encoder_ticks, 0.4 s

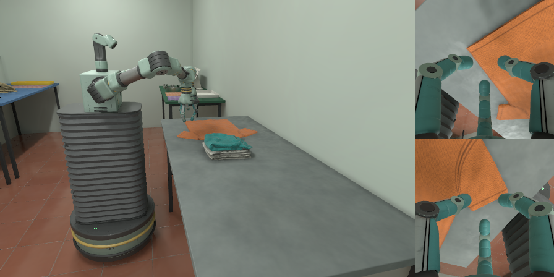R joints 119 29 -121 102 -92 84 38, 492 -154 111, 0 0 -100, -100 1 0, 44, tips 0 -30 146, 26 15 146, -26 15 147. L joints 109 28 -110 85 -102 97 22, 558 160 110, 0 0 -100, 100 -1 0, 40, tips 0 29 146, 24 -14 146, -24 -14 146. Torso joints 259. Base. Camera 307 -1566 473, 21 92 -32, 98 -21 2
3404,2383,666,3212,1004,2999,2483,44,0,-30,146,26,15,146,-26,15,147,3286,2365,797,3012,887,3153,2304,40,0,29,146,24,-14,146,-24,-14,146,259,0,0,2048

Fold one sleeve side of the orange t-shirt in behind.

3351,2390,656,3259,955,2939,2552,43,0,-31,147,26,15,147,-26,15,146,3232,2373,798,3062,856,3100,2387,39,0,28,146,23,-13,146,-23,-14,146,259,0,0,2048
